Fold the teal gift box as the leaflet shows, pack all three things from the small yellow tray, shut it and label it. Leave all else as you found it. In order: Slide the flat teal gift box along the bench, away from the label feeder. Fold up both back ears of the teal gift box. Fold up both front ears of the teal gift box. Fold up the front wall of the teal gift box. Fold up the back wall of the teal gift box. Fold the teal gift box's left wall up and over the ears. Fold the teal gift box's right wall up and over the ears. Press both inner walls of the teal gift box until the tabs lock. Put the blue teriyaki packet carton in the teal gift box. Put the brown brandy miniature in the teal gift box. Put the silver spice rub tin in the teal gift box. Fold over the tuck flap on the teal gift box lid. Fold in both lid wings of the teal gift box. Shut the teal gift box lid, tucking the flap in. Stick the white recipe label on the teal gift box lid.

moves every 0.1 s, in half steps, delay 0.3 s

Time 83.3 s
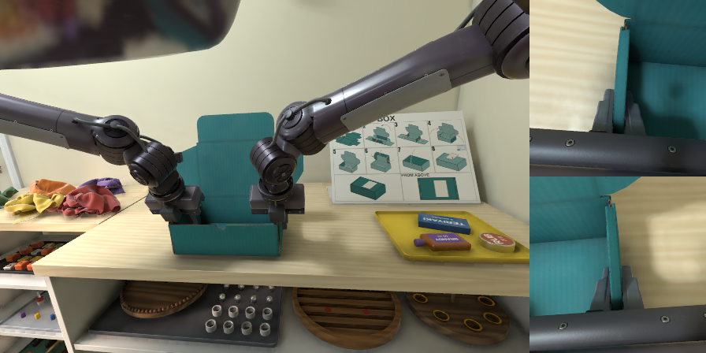C515 R506567388507584554599500488009e572480322 L450567395507584554599500487008e369484344

R504502499499500490500 L498504499501500510500
R504504499500500485500 L496504499502500514500
R503504497499500482500 L496504499503498518500
R505504496498502480509 L495504497502498520500
R507506496498502478500 L495504497502498520509
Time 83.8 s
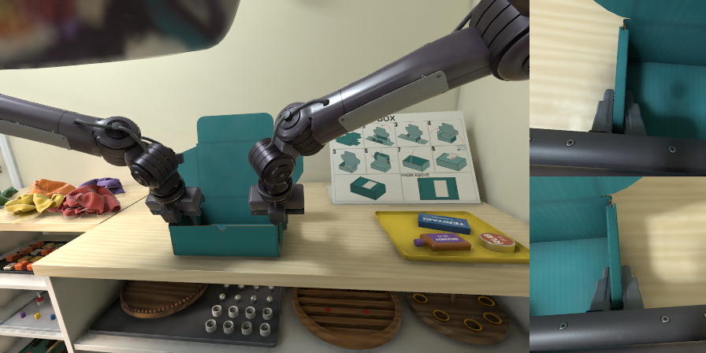C515 R506568388509584554599497488009e571481322 L450568395505584555599503487009e370484344

R506508498497504476500 L495508497502496522500
R508512498497504476500 L495512497502496522500
R506514498498504480509 L495514497502496520509
R503518497500504485509 L496518499502496516509
R503522497e475510515 L496522499501498510509
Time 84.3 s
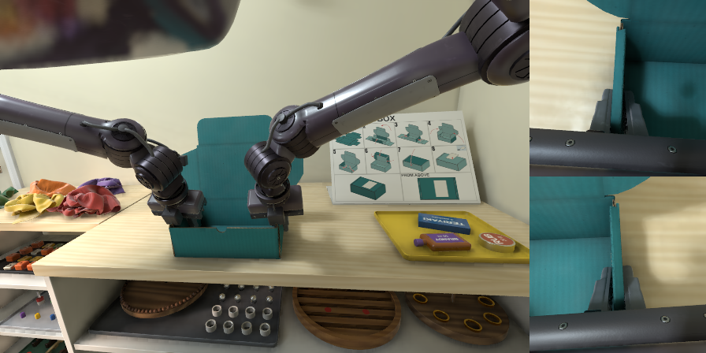C515 R507569388515584553599489489014e568482324 L450569395499583555599510486013e372486345

R503528497500502492509 L496528499
L498526499500498508509
R501526498500502494509 L498526499
hold
hold
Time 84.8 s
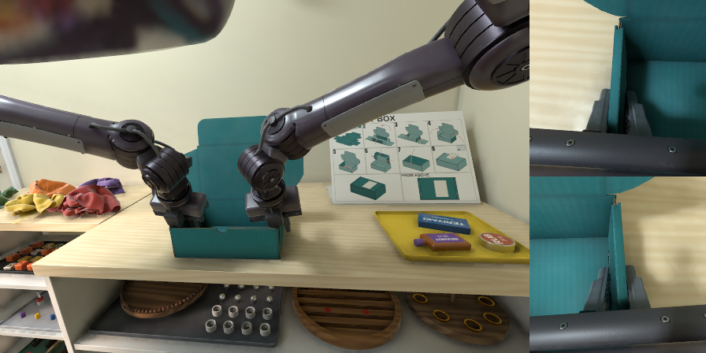C515 R507569388519583553598485489017e566483325 L450569395495583555598515487017e375487345

hold
hold
hold
L498522499503498503500
hold
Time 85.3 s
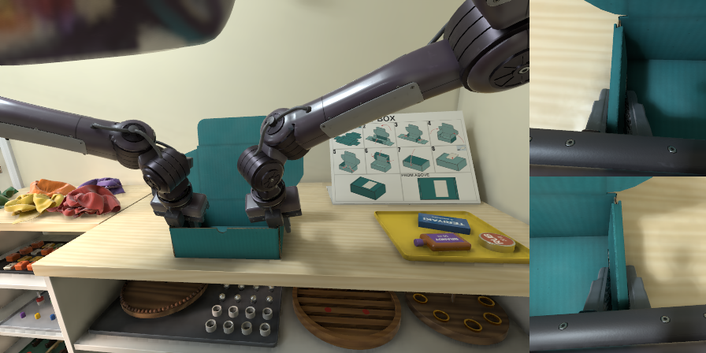C515 R507570388519583552598484489018e565484325 L450570395494583555598516487017e375489345

hold
hold
hold
hold
R501522498503502495509 L498522499504498505509
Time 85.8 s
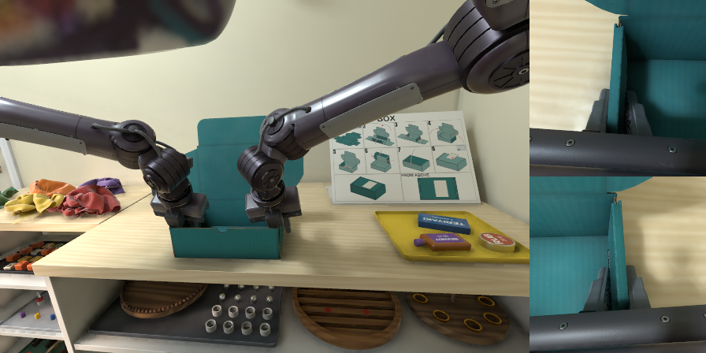C515 R507570387519583552598484489018e565484325 L450570394494583555598515487017e375489345

L496522499
R504524499 L496524499
hold
R504524499503502495509
L496524499503500503509
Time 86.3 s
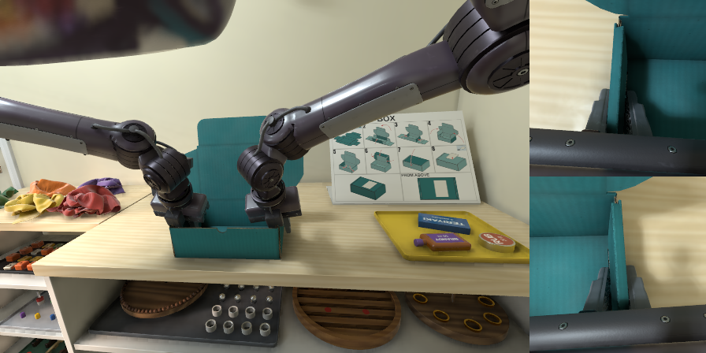C515 R507570387519584551598484489018e565484325 L450570394494584555598515487017e375489345

R504524499
L496524501503500503509
hold
L496524501505500503509
hold
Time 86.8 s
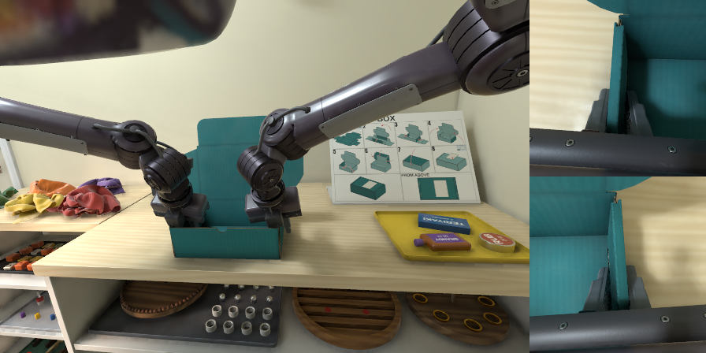C515 R507570387519584551598484489018e565484325 L450570394494584554598516487018e376489345

hold
R504524499503500495509
hold
hold
R504524499503500495509
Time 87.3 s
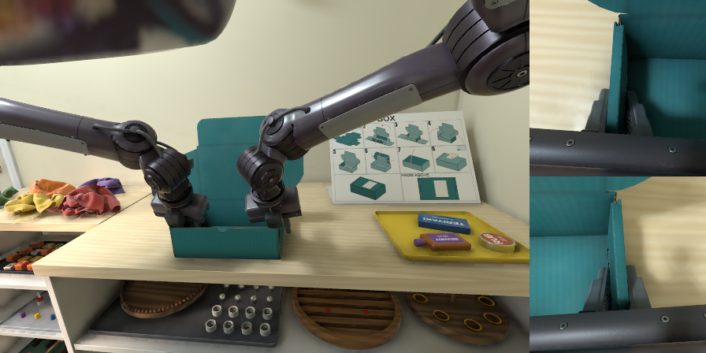C515 R507570387520584551598484488018e565484325 L450570394494584554598516487018e376489345

hold
R504524499503500497509
hold
L496522501505500503500
R504522499 L496522501505500503509
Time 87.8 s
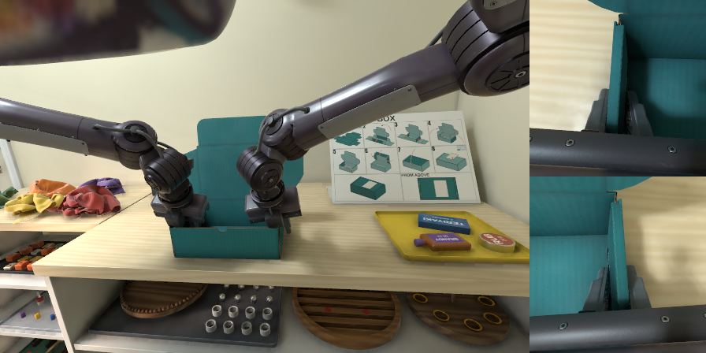C515 R507570387520584551598484489019e565484325 L449570394494584554598516487018e376489345

hold
hold
hold
R504522499505500496500
hold
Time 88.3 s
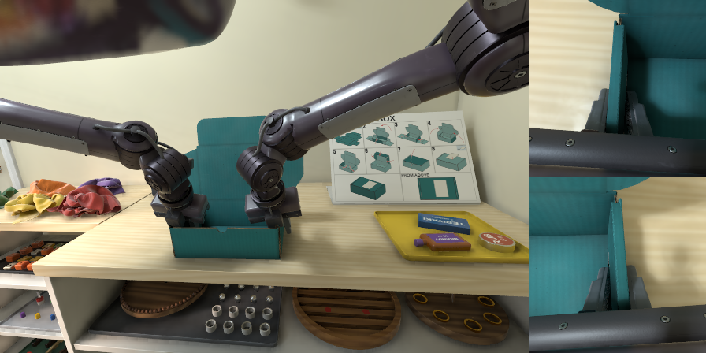C515 R507570387520584551598484489019e565485325 L449571394493584554598516487019e376489345

R504524499 L496522501
R504526499 L496524501
R504526499505500496509 L496526501505500503509
R504528499505500495509 L496528501505500503509
R504528499 L494528502
R504530499 L494528502
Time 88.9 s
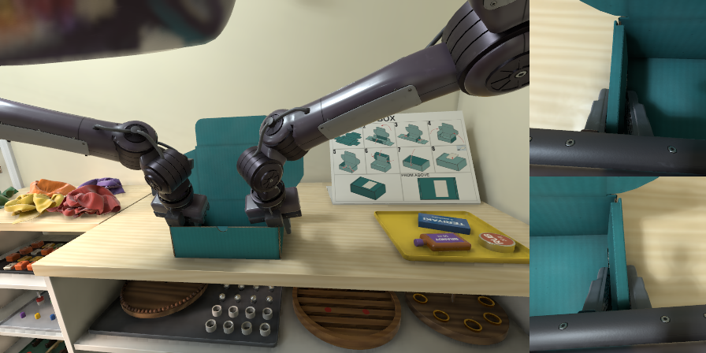C515 R507571387520584551598484488019e565485325 L449571394493584554598516488019e376490345

R504530499505500496500 L494528502507500502509
R504528499505500496509
hold
hold
hold
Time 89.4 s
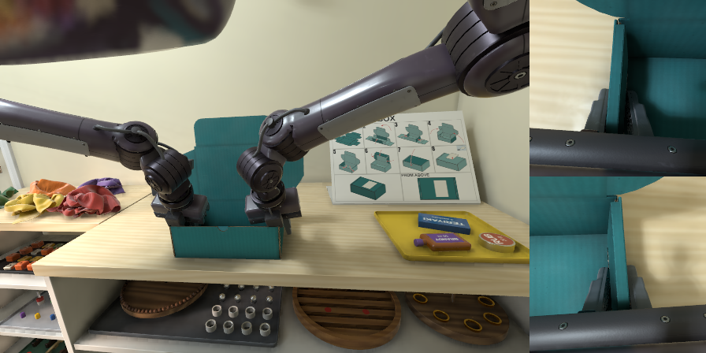C515 R507571387520584550598484488019e565485325 L449571394493584554598516488019e376490344

R504526501507500496540 L496526501507502502531
R504524501507500496540 L496524501
R502522501507500496540 L496522501507500502500
R502518501506500498531 L499518502506500500500e503484518
R499504502509500508500 L501504502506500492500
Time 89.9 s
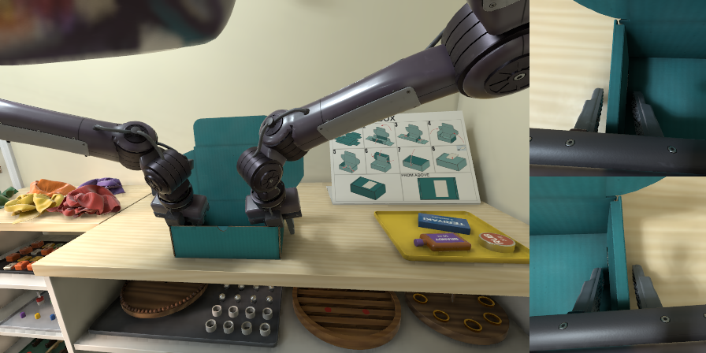C515 R508571387520584550598483488041e564485325 L449571394493584554598516487040e376490344

R497490503509500516500 L505488503505502482500
R497476505510500520500 L505476505504502478500
R494466502510500520500 L507466502504500478500
R493474498506500513500 L505474496502500485500
L503490495
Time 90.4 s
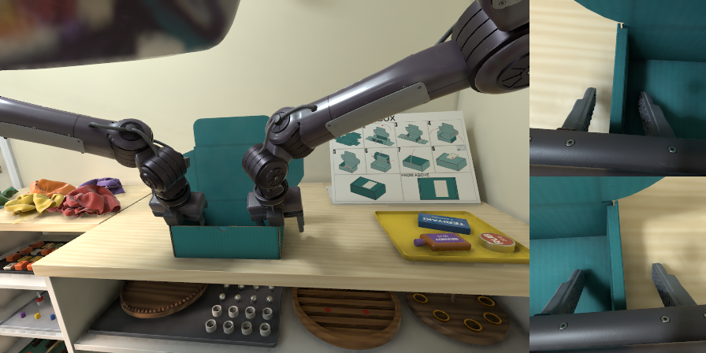C515 R508570388514585551599491487079e567484324 L449570395499585553599509488050e374488345

hold
hold
hold
hold
hold
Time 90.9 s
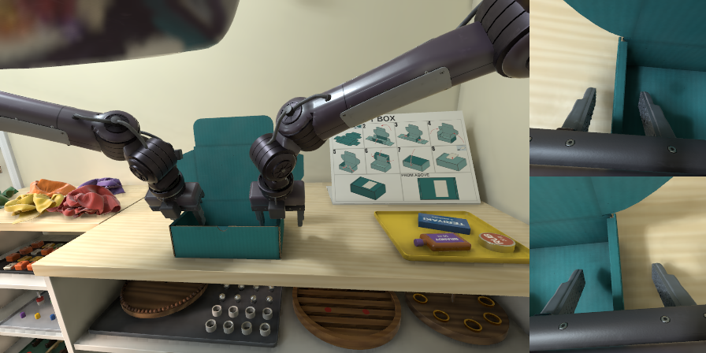C515 R507565388507584554599500487079e572480321 L451565395507584554599500488050e369484344

R501502496 L499502498
R501502498
hold
L499500498
hold
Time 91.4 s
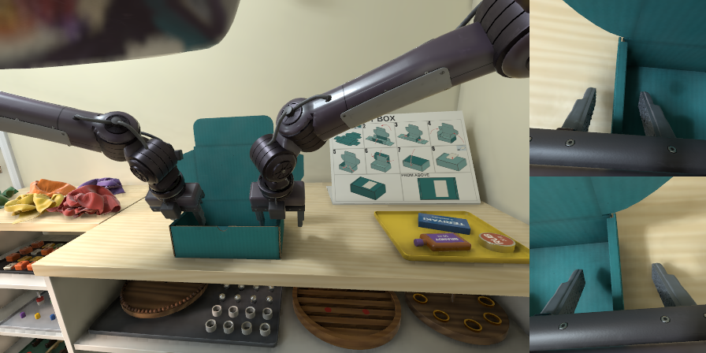C515 R507566388507584554599500487079e572480321 L451566395507584554599500488050e369484344

R499476498e504492505 L499476498
R499434498e509486502 L499436498e494494500
R505418495496496499500e512486497 L495416495498506501500e489490499
R519436486487488498500 L486426494497518503500
R536462479476480496500 L474448491494530508500
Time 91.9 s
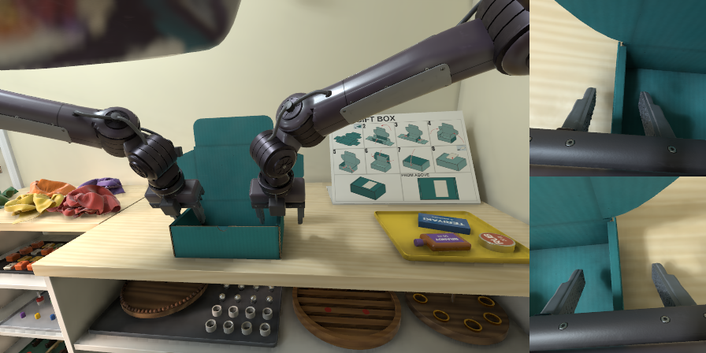C515 R507559388507584554599500487079e573478321 L451559395507584554599500487050e368483344

R549484474467472495500 L468464488490540509500
R556494470463468494500 L463476486488546510500
R559498467463468494500 L461478486488546510500
R562498470465468495500 L463478488488546510500
R566498475467470495500e510464507 L466480489490546509500
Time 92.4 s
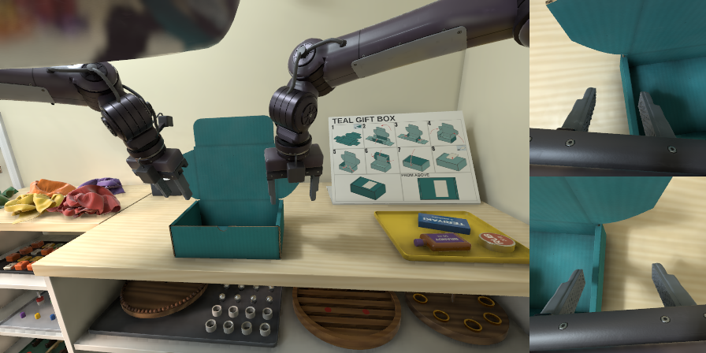C515 R517549383501594534599496509079e579472319 L443545393517588544591504458050e358475341

R570498482472470496500e512452511 L471480492491544507500
R576498489478470496500e511450509 L471482494493540504500
R584500495482472497500e510452505 L474482497494538502500
R590500501487472498500 L479484500496538501500
R594500509493472498500 L482484503498536499500
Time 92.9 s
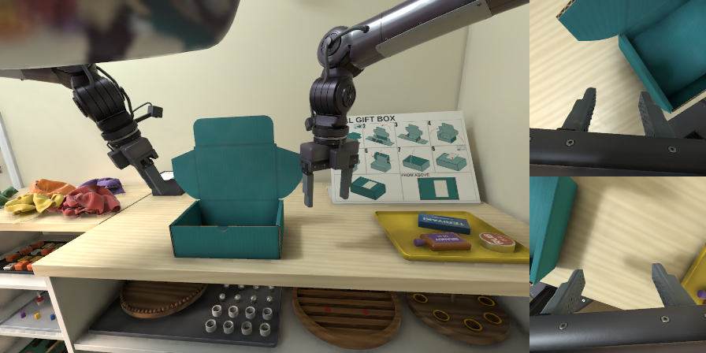C515 R536549377499600507592498539079e583461319 L434540391526593527565504424050e351466337

R598502514498474499500 L485486504498534499500
R599502520499474498500 L487486506499532496500
R599502520499474498500 L490486507501532496500
R597502520500474500500 L487486506499532496500
R597502518502476499500e497490511 L485486506499532496500
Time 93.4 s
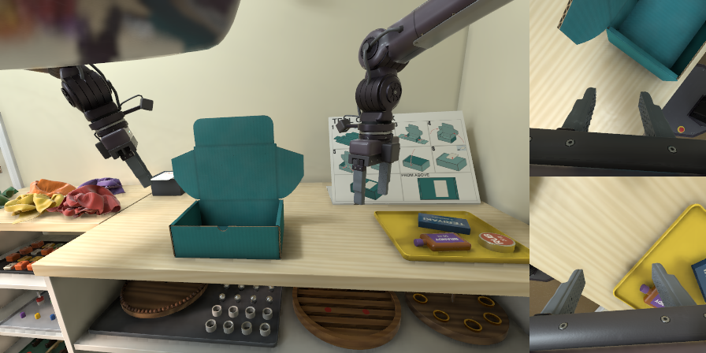C515 R559549380500600500580500560079e586456316 L430536392533593515538502407050e349462336

R599502518502476499500 L488484508501532496500
R597500520502474499500 L487486506499532496500
R597502520499474498500 L487486506499532496500
R597502520499474498500 L485486506499532496500
R573500515501480498500 L487488504499524496500
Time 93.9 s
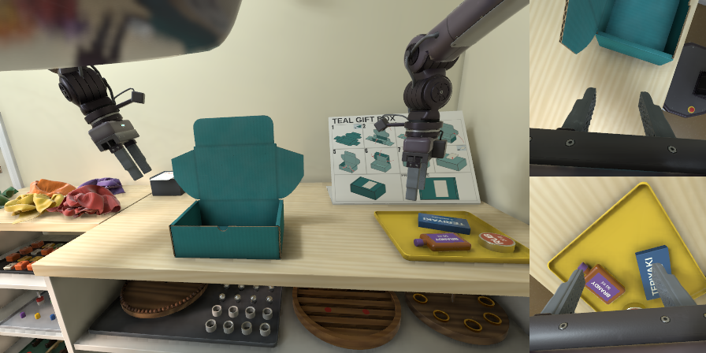C515 R589550387499600500561500579079e585453318 L426532394540592502504500400050e349460338

R533498505
hold
R498496494500500500500
hold
hold
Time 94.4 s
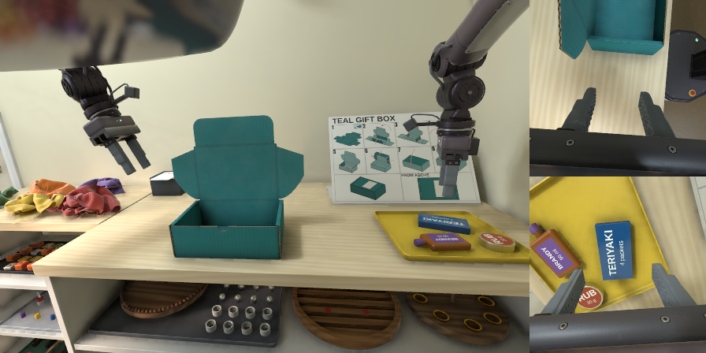C515 R605551391500600500550500587079e580454325 L424530396542590494487500401050e351460340

hold
R497500497
hold
L497496497
hold
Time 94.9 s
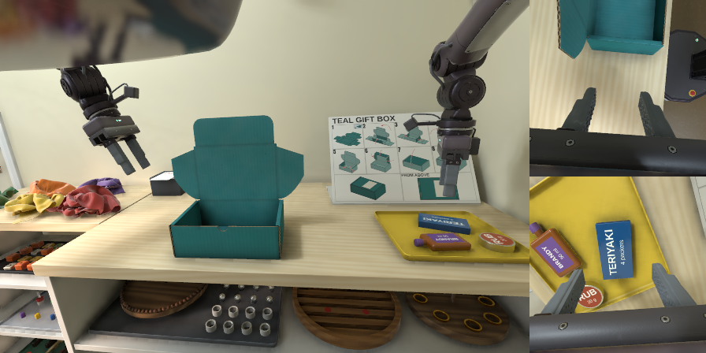C515 R605551391500600500550500587079e580454326 L424530396542591494488500401050e351460340

hold
hold
R499532496
R500566494
R498574494
R499564496
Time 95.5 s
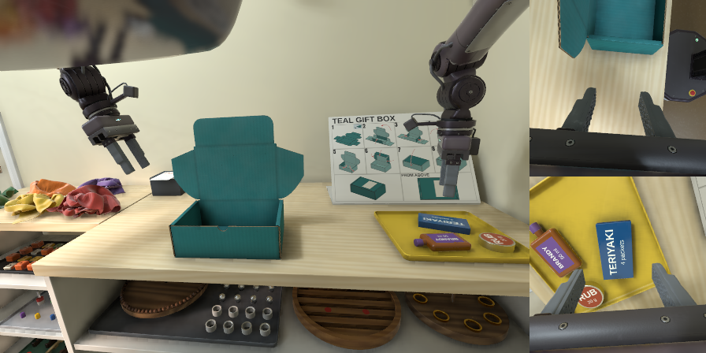C515 R605552391500600500550500587079e579456326 L424530396542591495488500401050e351460340

R498558494
R498550494e442544531
R497526497e462526519
Re482510509
hold
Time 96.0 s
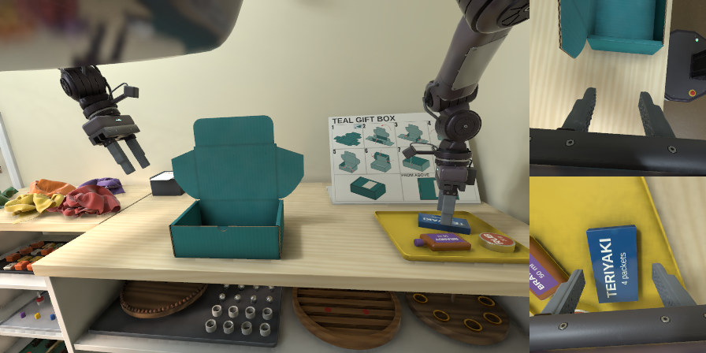C515 R606570390500600499550501587079e569467333 L424530396542591495488500401050e351460340

hold
hold
hold
R496496493502500499496
hold
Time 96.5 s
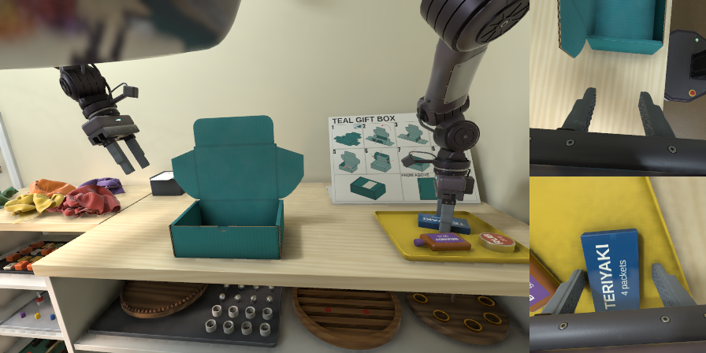C515 R606573390500600500550500587079e565470335 L424530396542591495488500401050e351459340

R496496493500500500496
hold
hold
R496496495500500500496
hold
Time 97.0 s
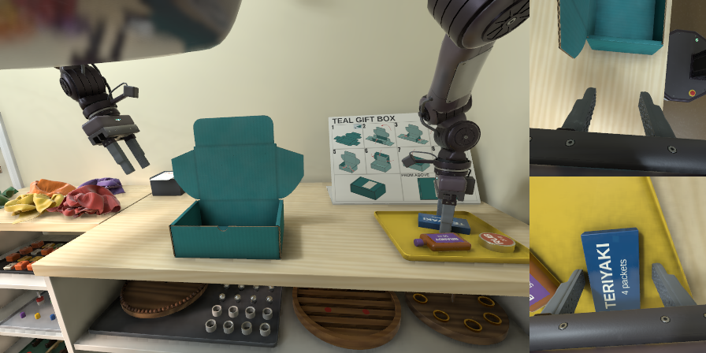C515 R606573390500600500550500587078e566469334 L424530395542591495488500401050e351459340

hold
hold
hold
R496496493500500500496
hold
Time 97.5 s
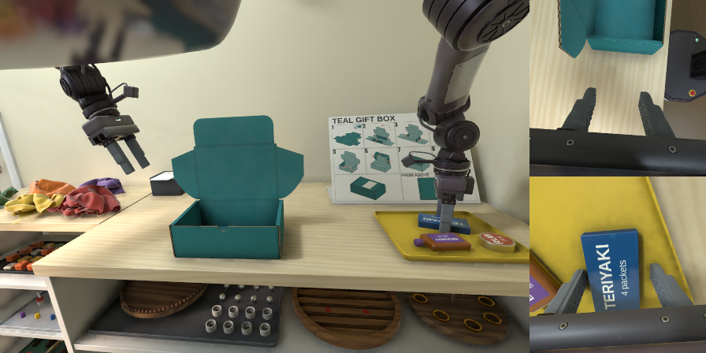C515 R606573390500600500550500587071e565469335 L424530396542591495488500401050e351459340

R496496495500500500496
hold
R496496493502500499496
R498496492
R498496492500500500496
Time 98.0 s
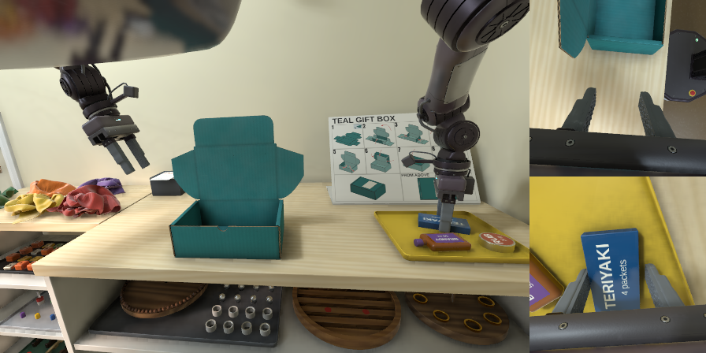C515 R606573390500600500550500587063e565470335 L424530396542591495488500401050e351459340

hold
R496496495500500500496
hold
R494496493500500500496
R496496493500500500505
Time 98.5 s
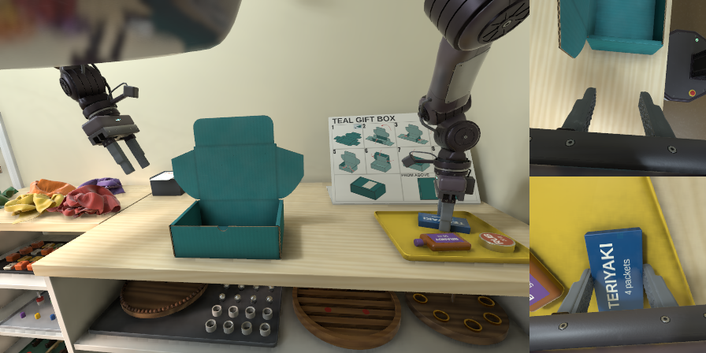C515 R606573390500600500550500587055e565469335 L424530396542591495488500401050e351459340

hold
hold
hold
hold
R491468490500502500500
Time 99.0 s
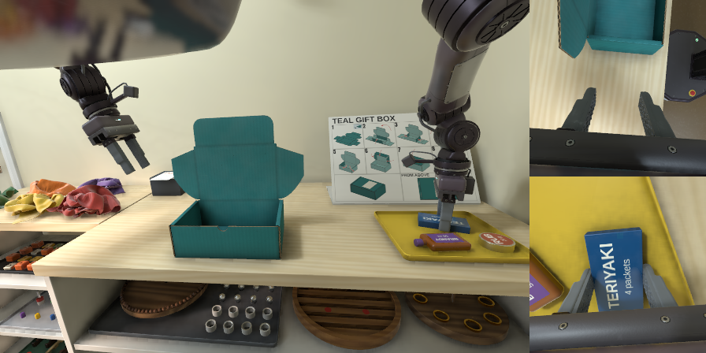C515 R606573390500600500550500587054e565470335 L424530396542591495488500401050e351459340

R487434491
R474422489500506500500
R441444482500514500500
R415462479500520500500
R400472479501524502500
R394478478501526502500 L498500501
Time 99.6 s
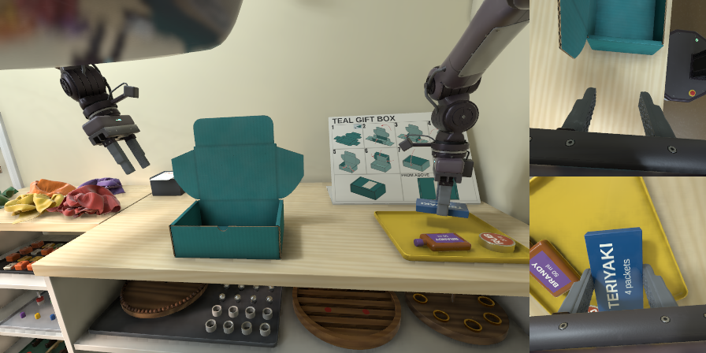C515 R601561389501600500553500585054e578461326 L424530396542591495488500401050e351459340

R394480478500526500500
R395480476498526501500
R395480476499526502500
R395480476501526502500
R395480476500526500500e489500520
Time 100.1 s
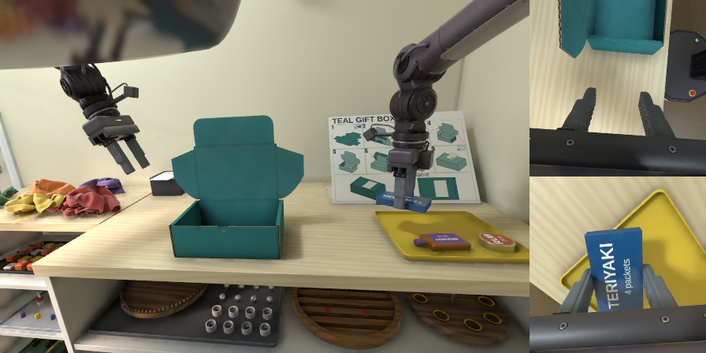C515 R574555383501600500572499570054e586458315 L424530396542591495488500401050e351460340

R396480480500526500500e483490534
R396482484501526502500e477482544
R395486488501526502500e468478555
R396488494500526500500e461482559
R396492501498526501500e448484567
